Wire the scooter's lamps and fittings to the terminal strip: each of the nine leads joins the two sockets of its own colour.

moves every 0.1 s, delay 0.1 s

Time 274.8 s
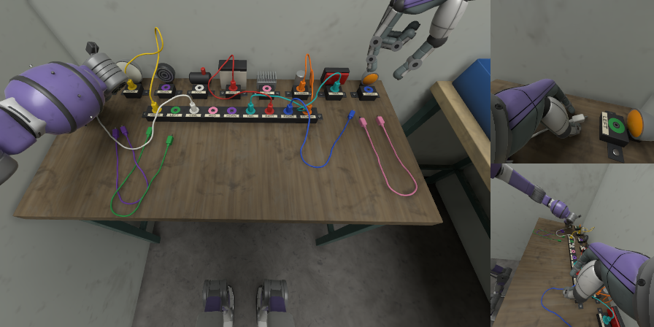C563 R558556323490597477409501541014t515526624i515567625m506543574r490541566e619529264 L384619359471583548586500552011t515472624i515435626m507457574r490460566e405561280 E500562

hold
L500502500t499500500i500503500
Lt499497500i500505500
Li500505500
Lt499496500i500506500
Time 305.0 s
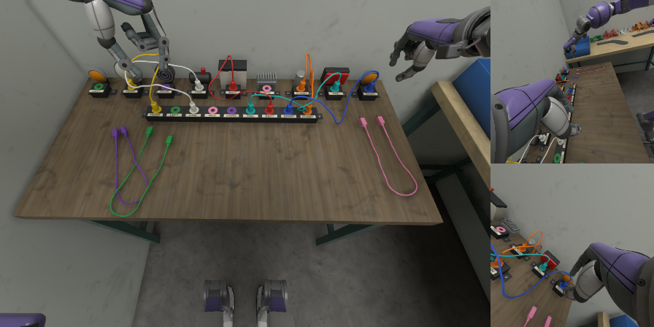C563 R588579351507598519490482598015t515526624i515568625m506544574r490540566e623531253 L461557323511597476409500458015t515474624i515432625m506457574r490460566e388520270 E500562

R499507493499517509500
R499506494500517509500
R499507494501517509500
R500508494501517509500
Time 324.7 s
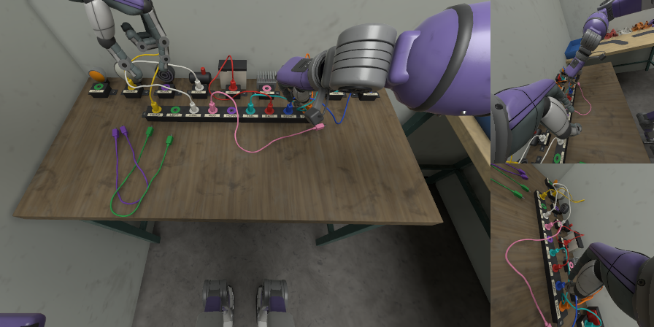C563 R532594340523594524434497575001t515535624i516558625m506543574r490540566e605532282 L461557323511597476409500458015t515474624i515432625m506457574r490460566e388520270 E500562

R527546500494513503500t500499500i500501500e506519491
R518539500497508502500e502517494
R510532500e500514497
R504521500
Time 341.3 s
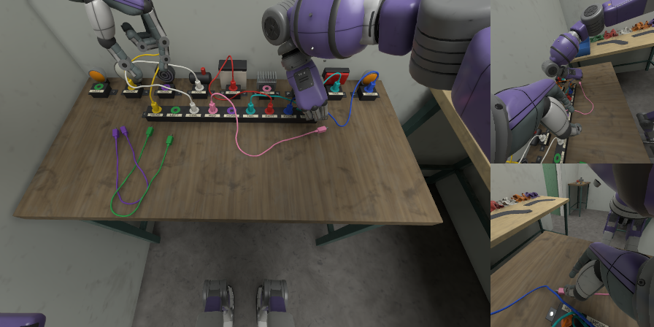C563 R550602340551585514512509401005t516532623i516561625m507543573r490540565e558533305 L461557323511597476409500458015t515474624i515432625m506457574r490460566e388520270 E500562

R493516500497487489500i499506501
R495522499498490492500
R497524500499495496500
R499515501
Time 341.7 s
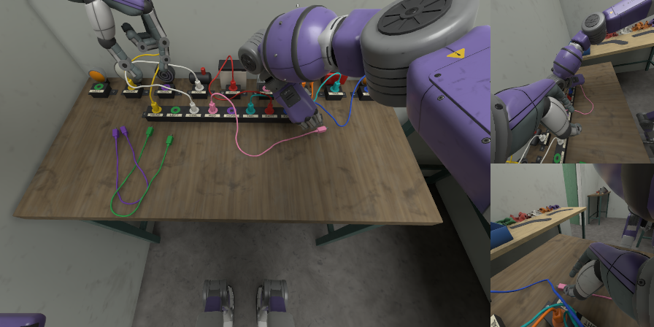C563 R548609340561577520531501405010t515530625i515565626m507543574r490540566e548540305 L461557323511597476409500458015t515474624i515432625m506457574r490460566e388520270 E500562

R500506500
hold
hold
hold
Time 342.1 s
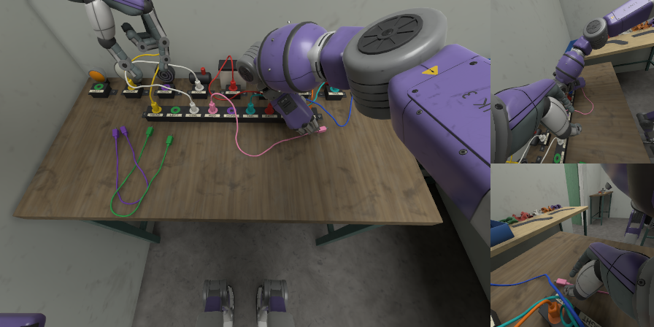C563 R547613341561576521532500405010t515529625i515565626m507543574r490540566e545544304 L461557323511597476409500458015t515474624i515432625m506457574r490460566e388520270 E500562

R502501500499500502500
R505503499499500504500
R508503499498500506500
R509504498498500507500
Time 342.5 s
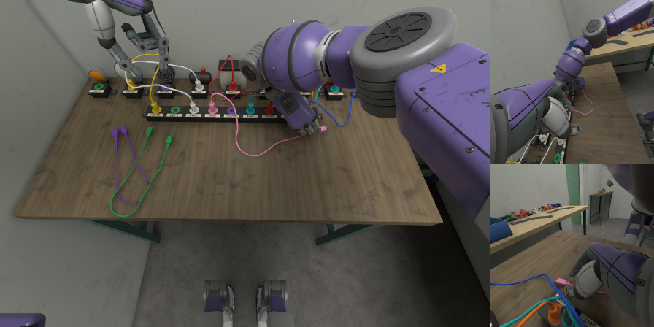C563 R549614340558579520532500405010t515529625i515565626m507543574r490540566e547543304 L461557323511597476409500458015t515474624i515432625m506457574r490460566e388520270 E500562

R509506498498500506500
R509509498499500504500
R508510499
R505510499
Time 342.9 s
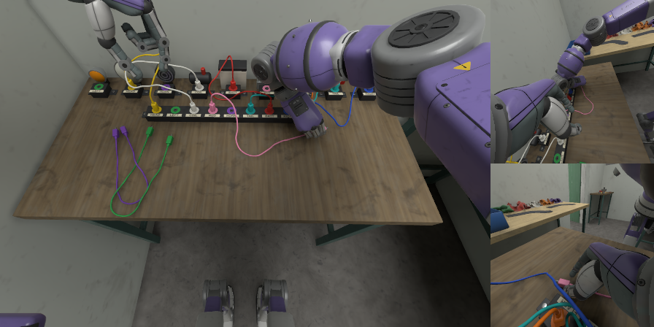C563 R552617339552583518532501405010t515529625i515565626m507543574r490540566e553543304 L461557323511597476409500458015t515474624i515432625m506457574r490460566e388520270 E500562

R503507500
hold
R500500500
Rt500504500i500499500
Rt500506500i500496501
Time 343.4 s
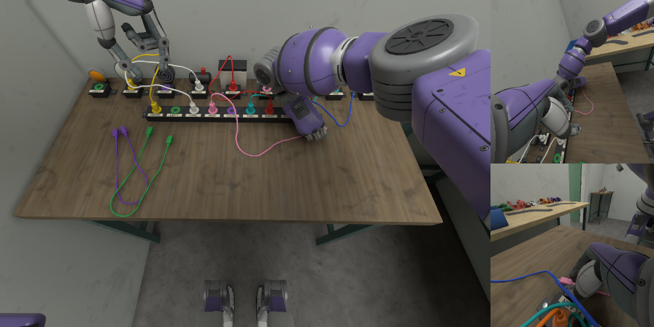C563 R553619339552583518532501405010t515529625i515565626m507543574r490540566e554545304 L461557323511597476409500458015t515474624i515432625m506457574r490460566e388520270 E500562

Rt500506500
Rt500505500i501494500
Rt500505500i501492500
Rt500504498i501494498
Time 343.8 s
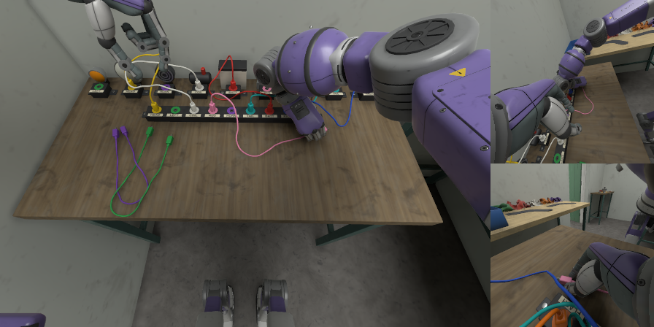C563 R553619339552583518532501405003t515535625i515562627m507543574r490540566e554545304 L461557323511597476409500458015t515474624i515432625m506457574r490460566e388520270 E500562

Rt501512496i502487495m500500498r500500498
Rt502519492i503480491m500500497r500500497
Rt502521491i503479491m500500497r500500497
Rt502521492m500500497r500500497
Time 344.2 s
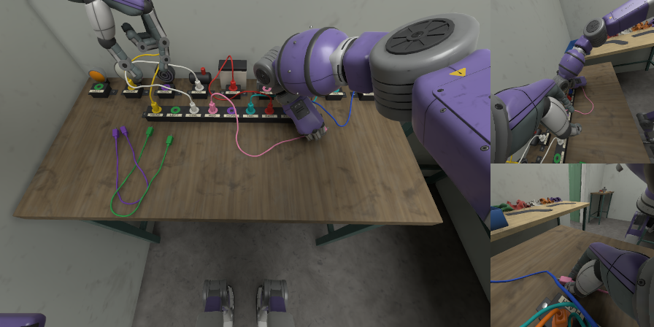C563 R553619339552583518532501405001t515536625i516559626m507543573r490540565e554544304 L461557323511597476409500458015t515474624i515432625m506457574r490460566e388520270 E500562

Rm500500497r500500497
Rt502520493m500500497r500500497
hold
Rm500500497r500501497
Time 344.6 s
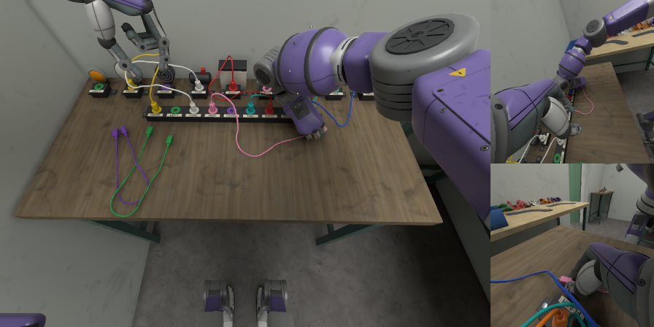C563 R553619339552583518532501405001t515536624i516559626m507544569r490540560e554545304 L461557323511597476409500458015t515474624i515432625m506457574r490460566e388520270 E500562

hold
R500498500
R500487499500501501500t502520492m500500497r500501498
R499476497501503504500
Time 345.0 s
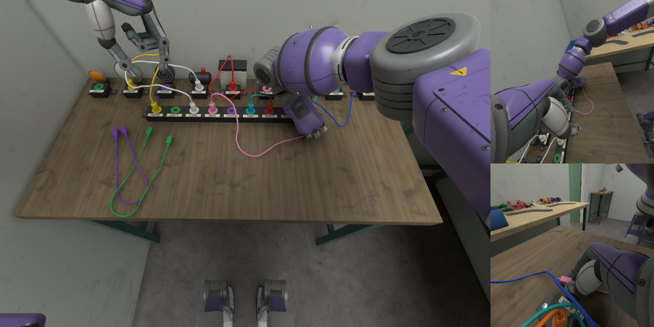C563 R553618339552583518532500405001t515536624i516559626m507544566r490541558e554544304 L461557323511597476409500458015t515474624i515432625m506457574r490460566e388520270 E500562

R498469495502507508500
R497467494503510512500m500501498r500501499
R496469494503512514500e531475496
R496472494503512514500
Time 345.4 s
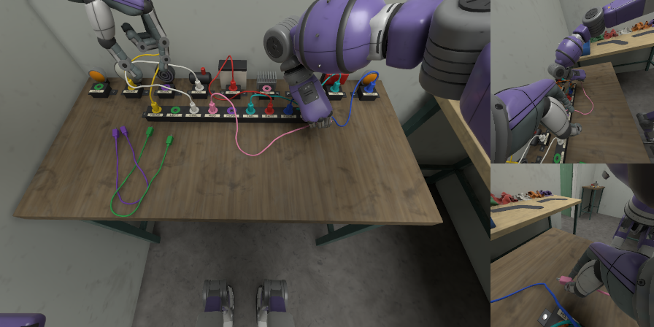C563 R552606337542589516521508402001t515536624i516559626m507545563r490543556e564535304 L461557323511597476409500458015t515474624i515432625m506457574r490460566e388520270 E500562

R495474494504512514500
R494477495504511514500
R493479497504511514500
R493480498505511514500
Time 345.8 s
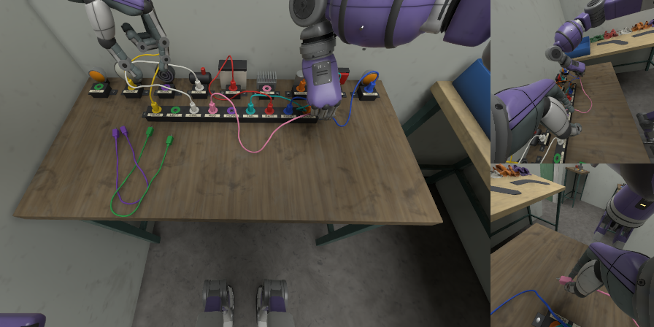C563 R549595335526595516501516401001t515536624i516559626m507545563r490543556e577527301 L461557323511597476409500458015t515474624i515432625m506457574r490460566e388520270 E500562

R493482500505511515500
R492483501505511515500
R491485503505511515500e519494489
R491487505506511514500
